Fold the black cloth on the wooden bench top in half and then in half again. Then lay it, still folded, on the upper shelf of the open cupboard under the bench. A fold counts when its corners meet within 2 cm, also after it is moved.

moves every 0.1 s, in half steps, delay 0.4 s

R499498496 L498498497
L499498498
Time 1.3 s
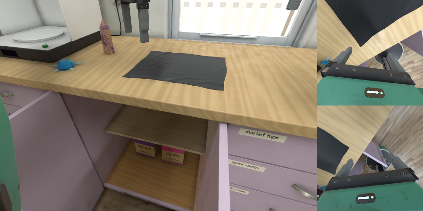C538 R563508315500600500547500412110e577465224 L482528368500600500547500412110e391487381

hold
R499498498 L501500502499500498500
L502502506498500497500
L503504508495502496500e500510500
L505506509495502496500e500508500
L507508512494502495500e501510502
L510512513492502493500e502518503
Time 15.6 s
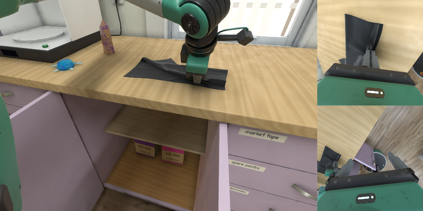C538 R592495298500600499547499412110e582462208 L527558359515588545473547416020e447488390

L489452499496510501500
L482442516491522505500
L477446533486530505503
L479462544485534507500
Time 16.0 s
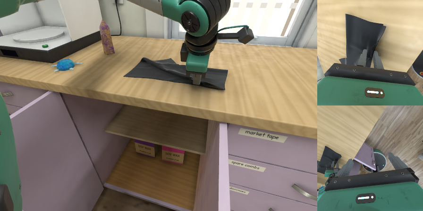C538 R592495298500600499547499412110e582462208 L526554358515588545472547416020e447487390

L481478550485534509505e428500498
L483486553486534511500
L483490556487534510503
L483492559487534510500
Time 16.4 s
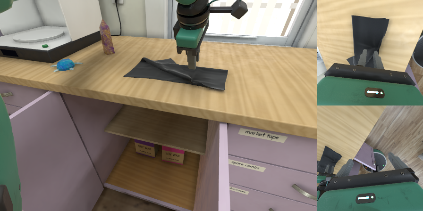C538 R592495298500600499547499412110e582462208 L522544365519593533454538420023e430485390

L481494558489534511503
L483496556490534513500
L483498556491534515500
L483498556491534515500
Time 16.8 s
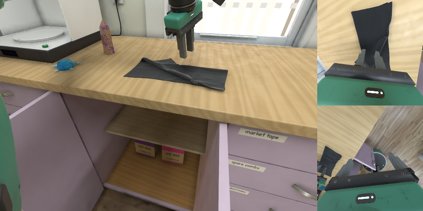C538 R592495298500600499547499412110e582462208 L519542378518597518432525431029e418487389

L482500552493532513500
L481502550494532515500
L483504543495530514500e517492502
L489504531497522510500
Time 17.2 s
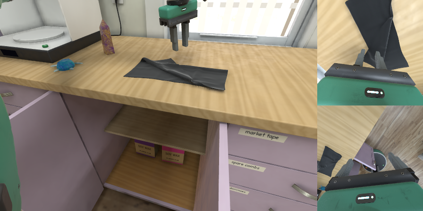C538 R592495298500600499547499412110e582462208 L515542390510599506415512449032e416488389

L492500519499512506500
hold
hold
hold
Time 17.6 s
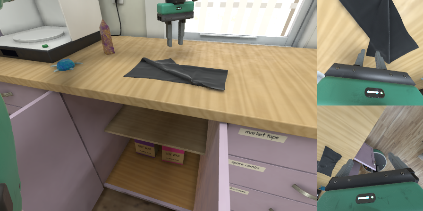C538 R592495298500600499547499412110e582462208 L512543400501600500405501468032e418487389

L500520503500504500500
L499542506500506500500
L501554507500506500500
L499554506502506499500
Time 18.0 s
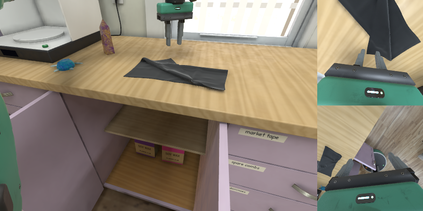C538 R592495298500600499547499412110e582462208 L511544401500600500405500469032e418487389

L500546503
L498536501500502500500
L499526498
L499514498
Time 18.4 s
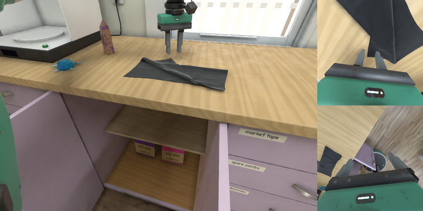C538 R592495298500600499547499412110e582462208 L511555403500600500403500474032e419489390

L500506497
hold
hold
hold
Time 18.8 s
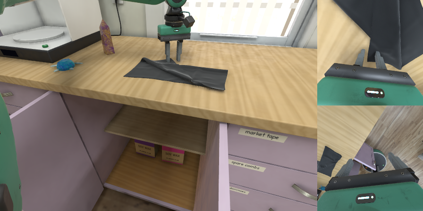C538 R592495298500600499547499412110e582462208 L511561404500600500403500475032e419491390

L498500497502500499492
L494500495
L491500495500500500489
L489500496
L489500496500500500492
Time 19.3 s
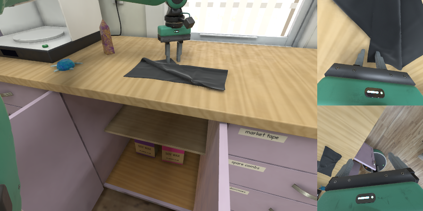C538 R592495298500600499547499412110e582462208 L511561404500600500403500475027e419491390

L489502496
L491502495500500500495
L489502496
L492502496
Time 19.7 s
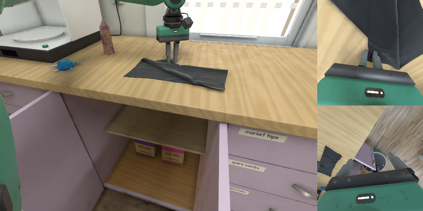C538 R592495298500600499547499412110e582462208 L509561403500600500403500475006e418491389

hold
L495504496
hold
L496504498500500500500
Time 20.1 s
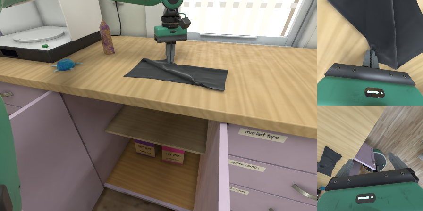C538 R592495298500600499547499412110e582462208 L508561403500600500403500475002e416491389

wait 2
L492492493500496500500
L487480487502490499500
L480460480502480496500
L474446472502472496500
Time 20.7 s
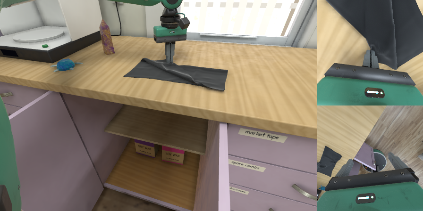C538 R592495298500600499547499412110e582462208 L508561403500600500403500475002e416492389

L469442466501468494500
L465444464502464496500
L465450464502464496500
L466458466504464495500
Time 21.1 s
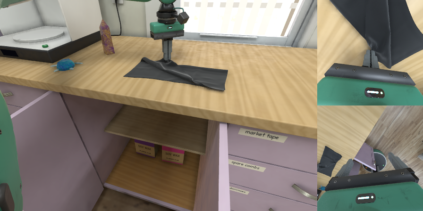C538 R592495298500600499547499412110e582462208 L504554399502600502408503462002e409491388

L466466466505464494500
L466476466505466494500
L467492465505466494500
L469506466506466495500
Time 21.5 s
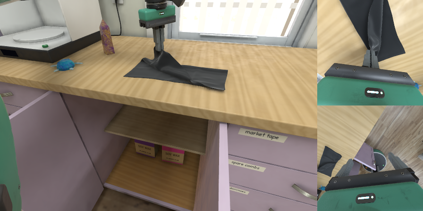C538 R592495298500600499547499412110e582462208 L496544392506600505421508439002e400492385

L474512472505474496500
L481512479503482498500
L491506489503490498500
L496500495
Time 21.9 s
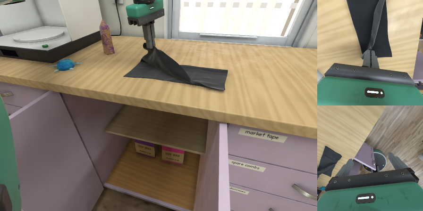C538 R592495298500600499547499412110e582462208 L489542385509599512440515421002e391494381

hold
hold
hold
hold
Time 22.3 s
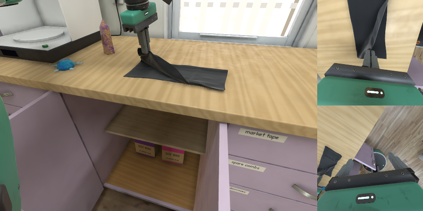C538 R592495298500600499547499412110e582462208 L487544383509599514447517417002e389495380

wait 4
L494506492502492499500
L485514487504482499500
L478520482508474497500
L474524477509470495500
L472530476512470496500
L473534478510472497500
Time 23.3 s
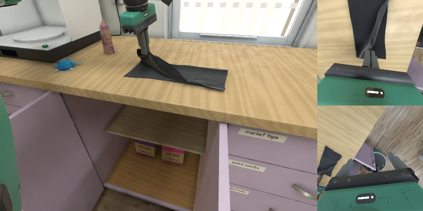C538 R592495298500600499547499412110e582462208 L486545382509598516453519414002e387495380

L477536480508480497500
L481534482506490498500
L486524488504496499500
L491514492504500499500
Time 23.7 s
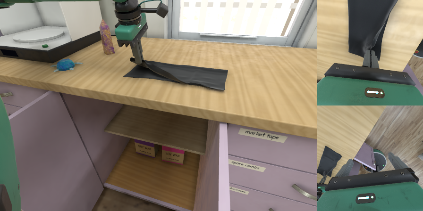C538 R592495298500600499547499412110e582462208 L480552377507596526473527408002e384496378

L496504495
hold
hold
hold
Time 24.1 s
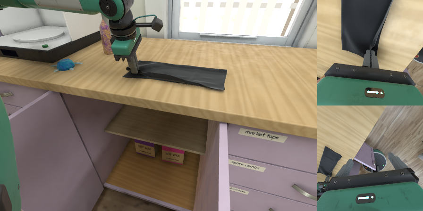C538 R592495298500600499547499412110e582462208 L477558375507595530477531408002e382497376

hold
L498498497500500500518
hold
L500498497
hold
L499490496500496500500
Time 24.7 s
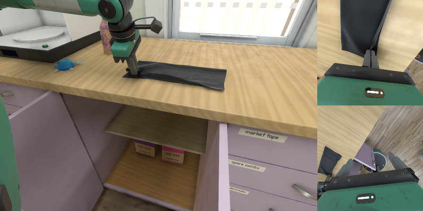C538 R592495298500600499547499412110e582463208 L477558375507595530477531408016e382497376

L495476494498490501500
L494468495496484501500
L494470495494474502500
L494474499493466501507
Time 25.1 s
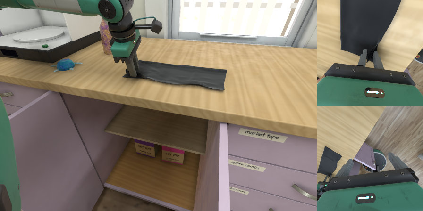C538 R592495298500600499547499412110e582463208 L477558375507595530478531407020e382497376

L494478502493464501500
L492482503492464499505
L491486505492464499500
L492486506492464499504
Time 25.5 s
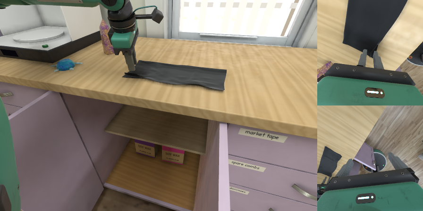C538 R592495298500600499547499412110e582462208 L476552374501596527496527404027e383496377

L494488505492464499500
L494490505493464498500
L494490505493464498500
Re500502503 L492490506492462496500e499508498
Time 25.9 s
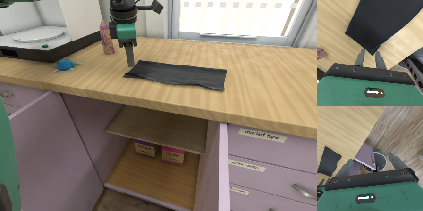C538 R592495298500600499547499412110e582462208 L474549376495598520522520405036e384496378

L494492505492462496500
L495492506494464495500
L493494508494464495500
L493494508494464495500
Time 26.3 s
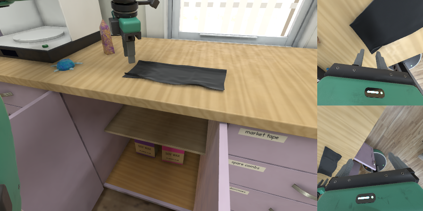C538 R592495298500600499547499412110e582462208 L473547378493599512548514414036e384496378

L495492506495464494500
L494494505495464494500
L493494508495464494500
L493494508497464492500
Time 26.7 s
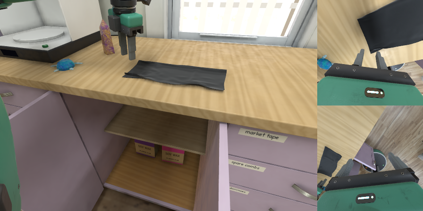C538 R592495298500600499547499412110e582462208 L472546380494600505570508430036e382497376

L495494506497464492500
L494496505498468494500
L495496504499476496500
L497496502498486497500e498508497
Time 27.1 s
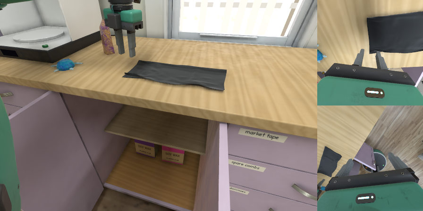C538 R592495298500600499547499412110e582463208 L471545382499600501587502451036e378498374

L499498498499494498500
hold
hold
hold
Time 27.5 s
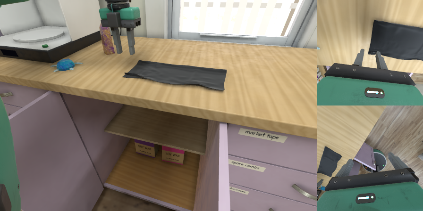C538 R592495298500600499547499412110e582462208 L470545383502600499595498468036e376499373

L503506498
L508518497501500502494
L514532495
L518540494501500502487
L518542494
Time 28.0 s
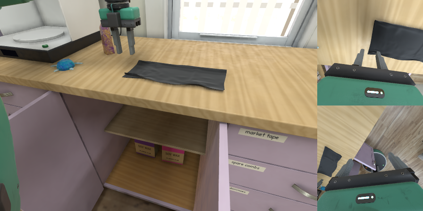C538 R592495298500600499547499412110e582462208 L470545383502600499595497469036e376500373

L515542493501500502494
L507536487
L501528482
L496514478500500500500
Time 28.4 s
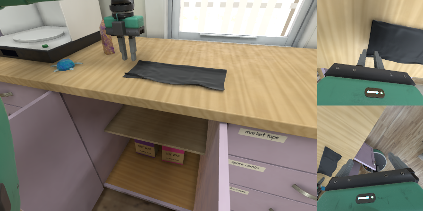C538 R592495298500600499547499412110e582462208 L473553383501600500595499469022e380498375

L493504478
L493498478
L493498478
L492500481
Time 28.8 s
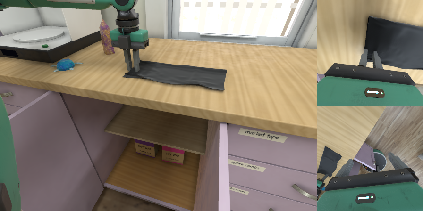C538 R592495298500600499547499412110e582462208 L475560380500600500595500469016e381497376

L494500482
L496500485
L497500490
hold
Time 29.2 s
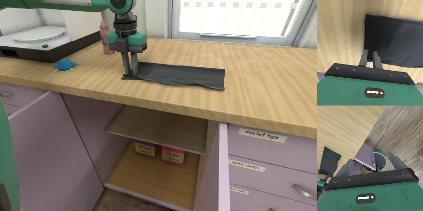C538 R592495298500600499547499412110e582462208 L473561376500600500595500469016e380498375

hold
hold
L498494497
L496490495
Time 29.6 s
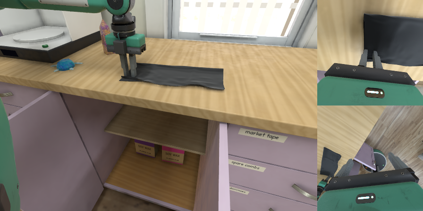C538 R592495298500600499547499412110e582462208 L473561374500600500595500469016e379498375

L495490491
L495494486
L494496482
L494498482
L495498484
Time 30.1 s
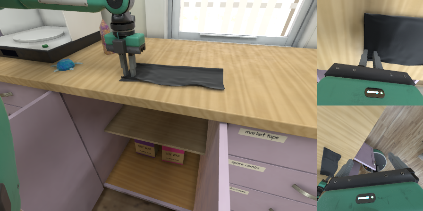C538 R592495298500600499547499412110e582462208 L472560373500600500595500469016e379498374

L497498482
L497500482
L495502484
L497504490
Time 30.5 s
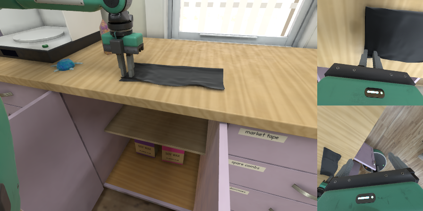C538 R592495298500600499547499412110e582462208 L471559370500600500595500469016e378498374

L498506494e506508501
hold
L499500498
hold
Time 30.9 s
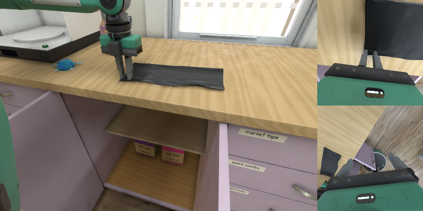C538 R592495298500600499547499412110e582462208 L470560367500600500595500469016e377498373

hold
L499492498500500500504
L498484501500500500516
L497474512500498500500
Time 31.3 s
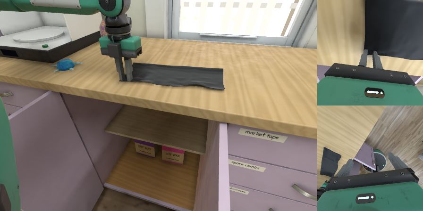C538 R592495298500600499547499412110e582462208 L470561367500600500595500469016e377499373

L497468525500496500505
L497474538500494497500
L497482545499492496500
L496490541
L496496531502496499500
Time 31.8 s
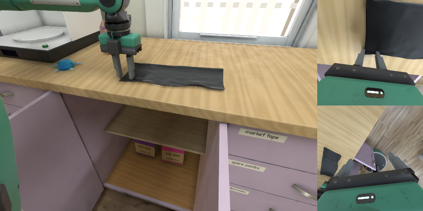C538 R592495298500600499547499412110e582462208 L470557369500600500595500470037e377499373

L497498515502496499500
hold
hold
hold
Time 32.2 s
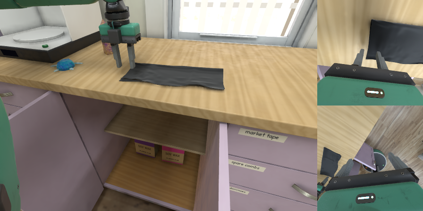C538 R592495298500600499547499412110e582462208 L469554378502600499597498474038e375500372

L499510498
L499522498
L499526498500498500500
L499524496
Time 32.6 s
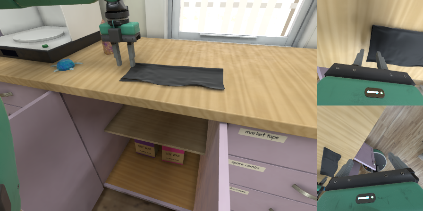C538 R592495298500600499547499412110e582462208 L469554380503600500597497476038e375500371

L499518496
L500508497
L499502498
hold
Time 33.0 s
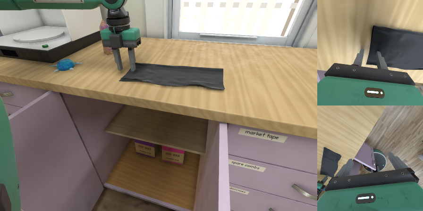C538 R592495298500600499547499412110e582462208 L469560380502600499597497476038e375499372

hold
hold
hold
L500500497
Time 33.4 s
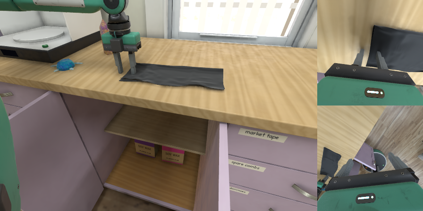C538 R592495298500600499547499412110e582462208 L469561380503600499597497476038e375499372

L503502498500500500491
L505502496
L509502495500500500484
L509502495
L509502495500500503491
L511502494
L509502495500500500495
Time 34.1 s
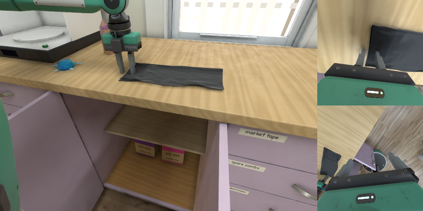C538 R592495298500600499547499412110e582462208 L470561380503600499597497476020e376499372

L511502494
hold
L504504495
hold
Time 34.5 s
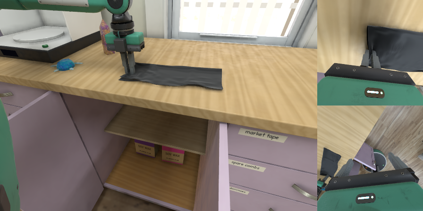C538 R592495298500600499547499412110e582463208 L472561379502600499597498476005e378498374

L500502497
hold
hold
hold
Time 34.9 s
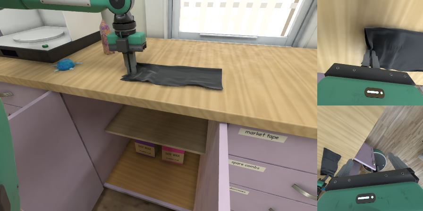C538 R592495298500600499547499412110e582462208 L474561379503600499597497477005e379498375

L505492496501502502500
L511480494
L522464493502500503500
L528450491504500505500
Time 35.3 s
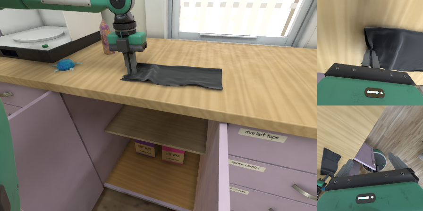C538 R592495298500600499547499412110e582463208 L474561379503600499597497477005e379498375

L535444490504500505500
L540444489504502505500
L544444488505502506500
L547442489505500506500
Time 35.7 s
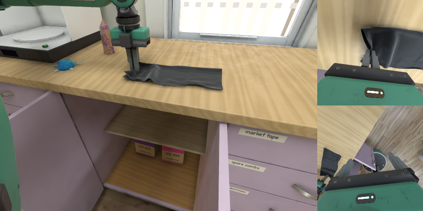C538 R592495298500600499547499412110e582462208 L478554378500600501597500476005e385496378

L550442486505500506500
L555442486506502508500
L557444486506502508500e590460521
L562448485507502509500e590460519
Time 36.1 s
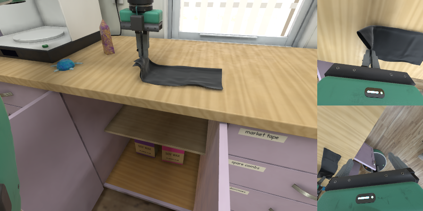C538 R592495298500600499547499412110e582462208 L488542376496600504597505475005e397493384

L566458484510502510500e599464514
L571474480510502513500e609466509
L572496482508500514500e611470503
L568518483505500514500
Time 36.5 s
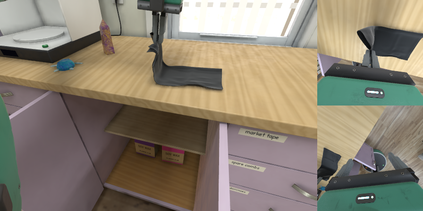C538 R592495298500600499547499412110e582463208 L501530373490599509596512475005e415485389

L551524488503502510500
L534520491503502508500
L515510493
L502502496500500500500
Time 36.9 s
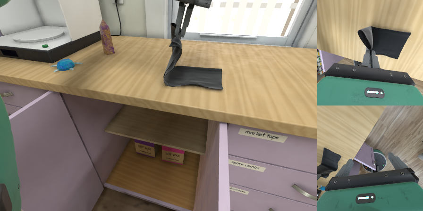C538 R592495298500600499547499412110e582462208 L516529370480597514594523475005e438479389

hold
hold
L514506495501500504500
L527516492502500506500
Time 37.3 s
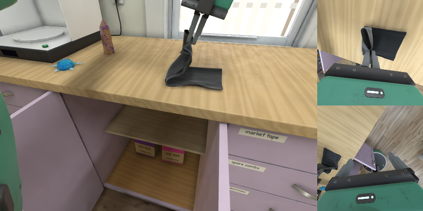C538 R592495298500600499547499412110e582462208 L521533369477596516593527475005e445479389

L535526490503500510500
L540530489503500510500
L541534488503500510500
L540536489505502509500
